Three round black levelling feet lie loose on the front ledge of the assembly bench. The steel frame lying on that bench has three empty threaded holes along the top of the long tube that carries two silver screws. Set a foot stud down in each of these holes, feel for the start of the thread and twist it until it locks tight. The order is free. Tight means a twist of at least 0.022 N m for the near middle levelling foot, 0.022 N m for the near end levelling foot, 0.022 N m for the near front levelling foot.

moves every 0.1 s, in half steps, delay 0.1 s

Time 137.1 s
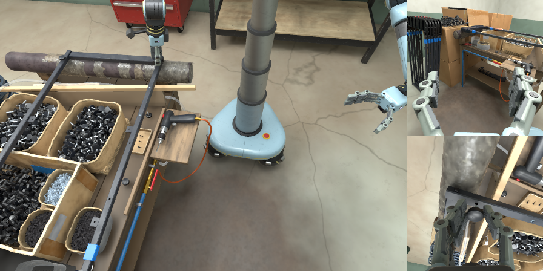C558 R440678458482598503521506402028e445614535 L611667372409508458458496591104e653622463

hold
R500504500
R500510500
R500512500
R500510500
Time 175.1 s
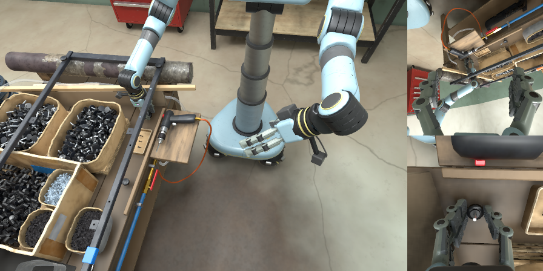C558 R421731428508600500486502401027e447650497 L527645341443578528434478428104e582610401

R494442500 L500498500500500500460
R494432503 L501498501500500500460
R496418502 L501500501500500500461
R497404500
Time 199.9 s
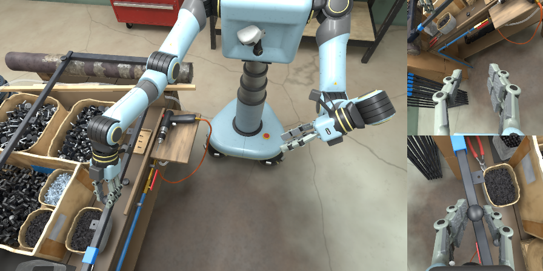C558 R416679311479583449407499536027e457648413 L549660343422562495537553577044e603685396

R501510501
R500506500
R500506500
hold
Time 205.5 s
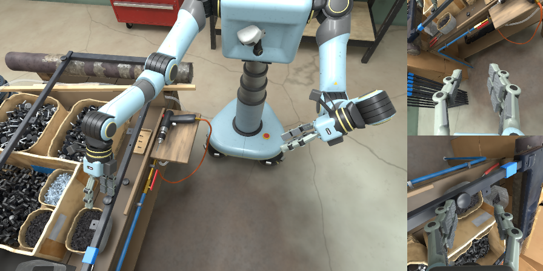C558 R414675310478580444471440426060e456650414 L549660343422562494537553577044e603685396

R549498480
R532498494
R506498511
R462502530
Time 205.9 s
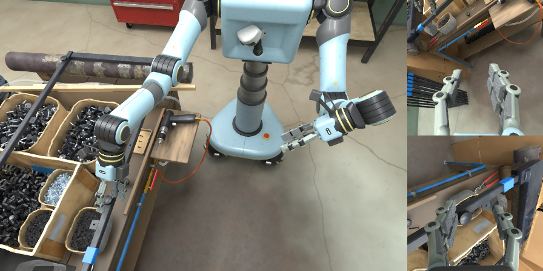C558 R421675308477580444471440426060e459651413 L549660343422562495537553577044e603685396

R433500534
R443500515
R476498494
R516496482
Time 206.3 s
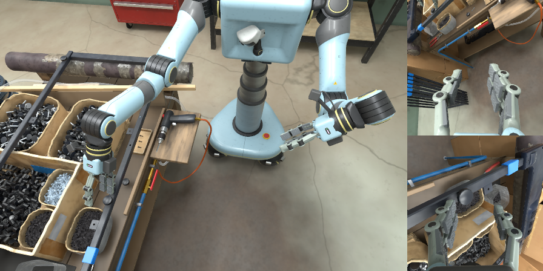C558 R411676312478580444471440426060e454653415 L548660343422562495537553577044e603685396

R539498481
R550498478
R550500481
R532500494
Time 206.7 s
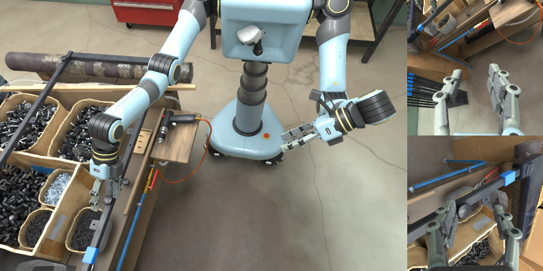C558 R418676309478580444471440426061e457650413 L549660343422562495537553577044e603685396

R508498512
R463500528
R432500532
R443500515
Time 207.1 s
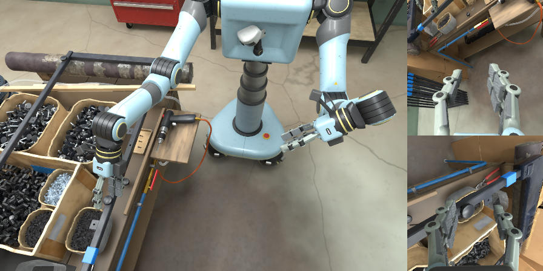C558 R414676312477580444471440426060e455655415 L549660343422562495537553577044e603685396

R477498495
R516496482
R539498481
R550498478
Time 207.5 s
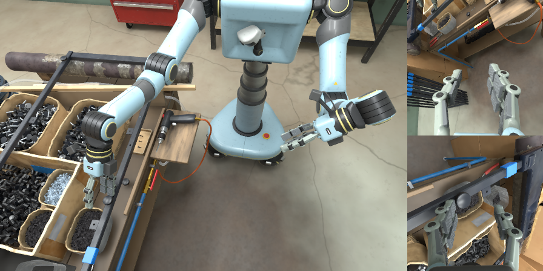C558 R413676311478580444471440426060e454650415 L549660343422562494537553577044e603685396

R550500481
R532500494
R505500513
R462500530
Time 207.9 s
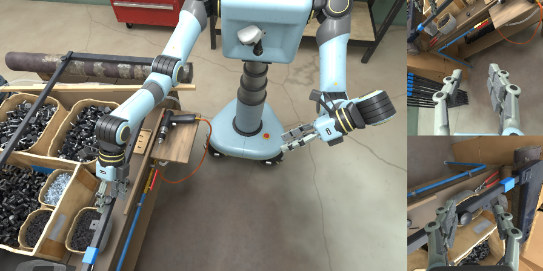C558 R421676309477580444471440426060e459653413 L549660343422562495537553577044e603685396

R433498534
R446498523
hold
hold
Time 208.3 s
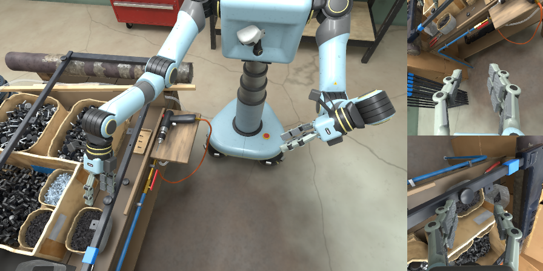C558 R411676314478580444471440426060e454655416 L548660343422562495537553577044e603685396

R503498500
hold
R497498492
R499498483
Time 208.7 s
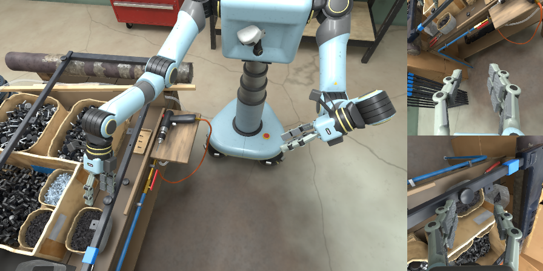C558 R411676313478580444471440426060e453655416 L549660343422562495537553577044e603685396

R519498479
R539498481
R551498477
R549498480
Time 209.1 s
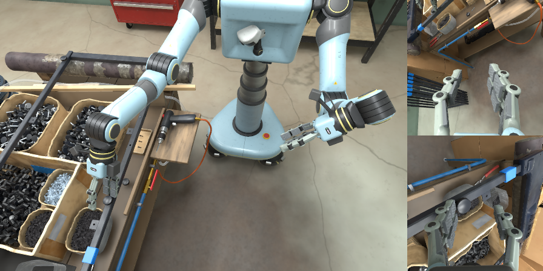C558 R416676310478580444471440426060e456650414 L549660343422562495537553577044e603685396

R531498496
R506500514
R463500528
R433500531
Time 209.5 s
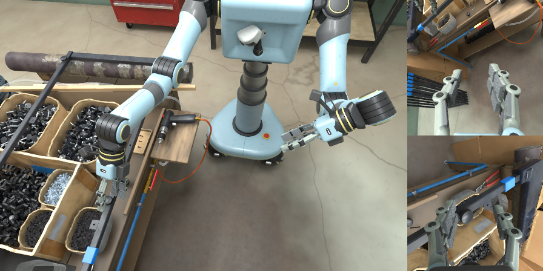C558 R420676310478580444471440426060e459653413 L549660343422562495537553577044e603685396

R443500515
R476500494
R515498481
R539496481
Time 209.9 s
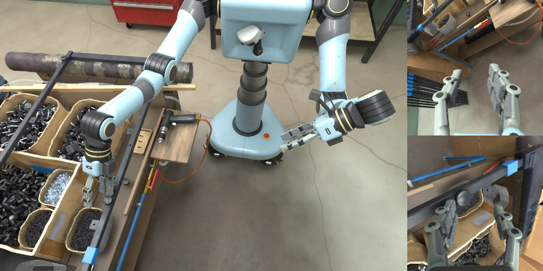C558 R412676311478580444471440426061e454650414 L549660343422562494537553577044e603685396

R550498478
R549498480
R532498494
R508498512
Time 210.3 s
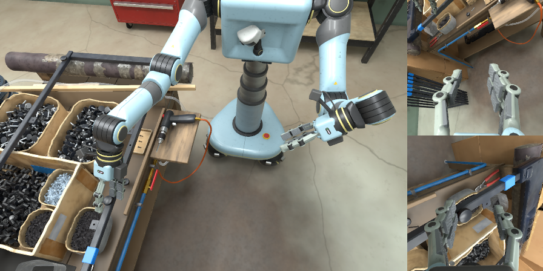C558 R421675308478580444471440426060e459651413 L549660343422562495537553577044e603685396

R464500530
R433500531
R441500514
R476500494
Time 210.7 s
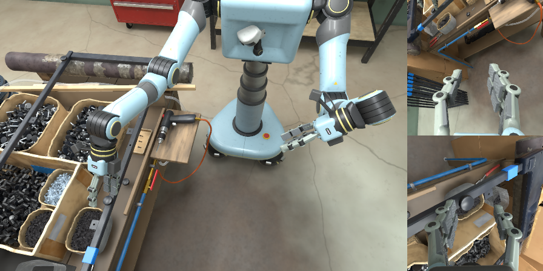C558 R412676313477580444470440426060e455655415 L549660343422562495537553577044e603685396

R516498482
R540496480
R551498477
R549498480
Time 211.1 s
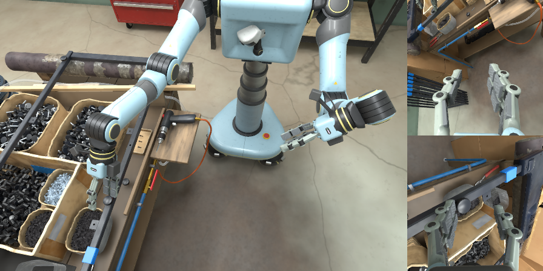C558 R416676310478580444471440426060e456650414 L549660343422562495537553577044e603685396

R532498494
R508498512
R466500528
R433500534
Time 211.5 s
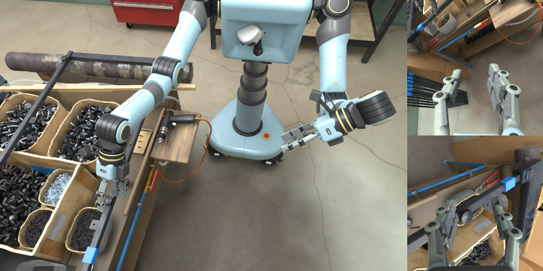C558 R419676310477580444471440426060e458655414 L549660343422562495537553577044e603685396

R443500515
R476500494
R515498481
R540498480
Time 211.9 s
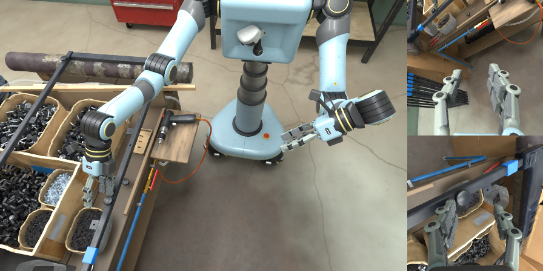C558 R411676312478580444471440426061e454651415 L549660343422562494537553577044e603685396

R550498478
R550498478
R532498494
R508498512
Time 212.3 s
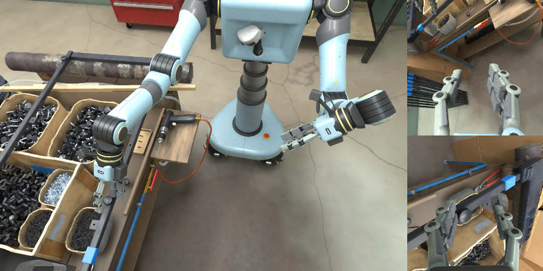C558 R421676308478580444471440426060e459651413 L549660343422562495537553577044e603685396

R464500530
R432500532
R443500515
R476498494
